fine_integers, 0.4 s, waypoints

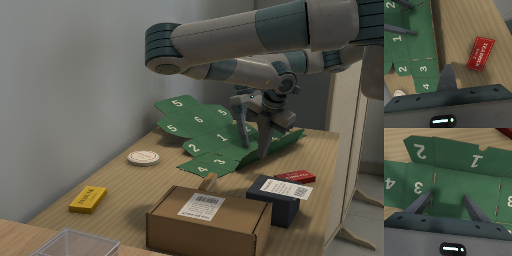R 566 -151 18, -31 0 -95, -1 100 0, 99. L 404 62 71, 27 -21 -94, -96 -3 -27, 0. Base. Camera -303 1220 573, 61 -73 -31, -76 -65 3
56590,-15069,1777,106,-28308,19,9949,40385,6150,7108,-21642,21528,-5352,0,0,0,0

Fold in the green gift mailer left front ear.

56456,-14998,1014,239,-28294,101,9979,41111,7377,2715,-22091,22118,-6252,0,1,-8,-1
